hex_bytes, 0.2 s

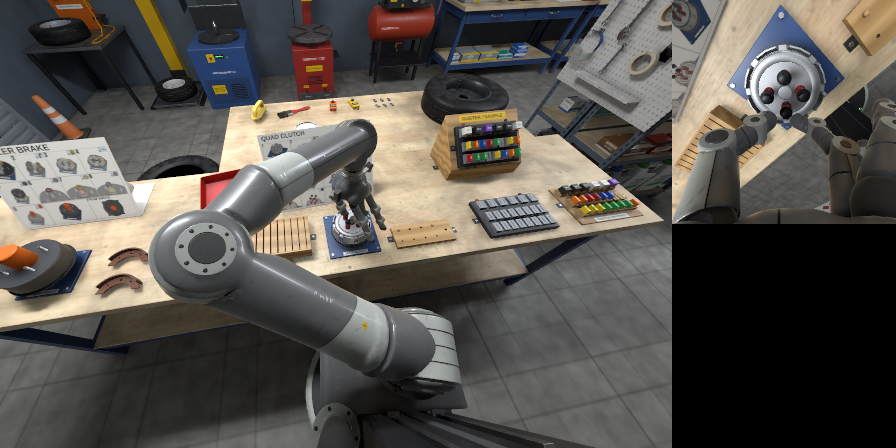R 42 597 462, 0 100 0, 75 0 -66, 17, tips 0 -21 176, 30 114 166, 0 19 177, -30 114 165. Camera 746, 0 82 58, 100 0 0

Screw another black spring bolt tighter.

83C7C17FF7F27FA26EE1E80080080080084B7C78008008008008487C0
